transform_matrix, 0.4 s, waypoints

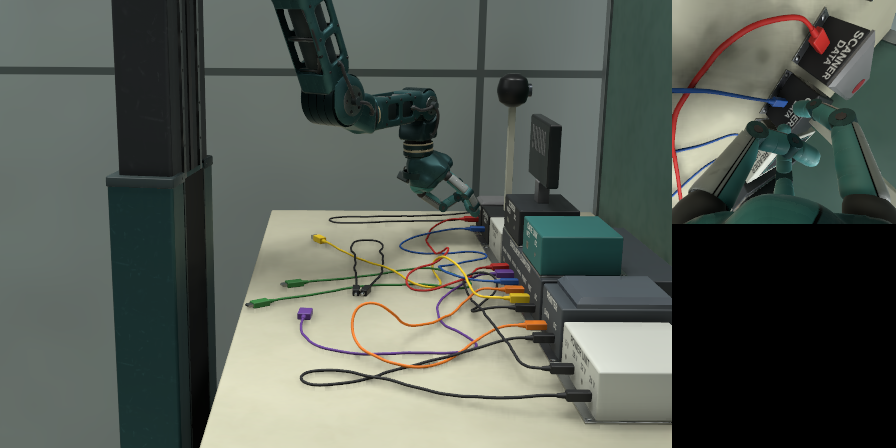R 384 379 61, 66 19 -73, 71 16 68, 32, tips 0 29 106, 18 11 153, -19 11 153. Base. Camera 393 -1528 480, -14 96 -23, 99 14 1
matrix: -0.242 0.712 0.660 0.384 0.970 0.157 0.186 0.379 0.029 0.685 -0.728 0.061; gripper: 0.032; thumb: 0.000 0.029 0.106; index: 0.018 0.011 0.153; middle: -0.019 0.011 0.153
base: 0.000 0.000 0.000

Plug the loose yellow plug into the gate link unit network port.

matrix: -0.656 0.565 0.501 0.361 0.755 0.471 0.457 0.368 0.022 0.678 -0.735 0.062; index: 0.018 0.010 0.153
